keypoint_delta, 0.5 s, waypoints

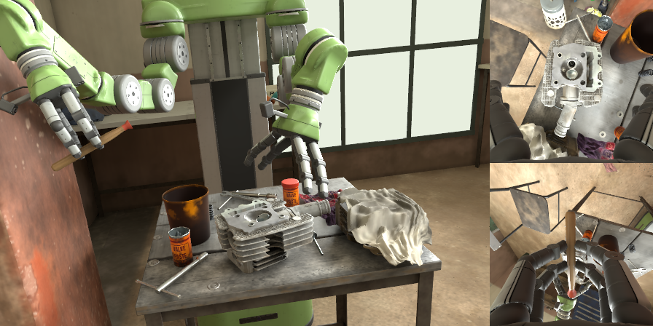R -291 138 630, 43 87 -24, -24 36 90, 7, tips 19 -12 146, 18 11 146, -18 11 146, -18 -12 145. L 43 250 663, -39 90 -21, -47 0 88, 126, tips 19 100 127, 18 -102 129, -18 -102 129, -18 102 129. Base. Camera 398, -3 29 96, 100 9 0

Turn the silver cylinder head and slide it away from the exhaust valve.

R501501499497502507501497494t500524487i501464476m501466479r500535478 L475550490500500500500500500t500488509i500516509m500514509r500484510 B500500500
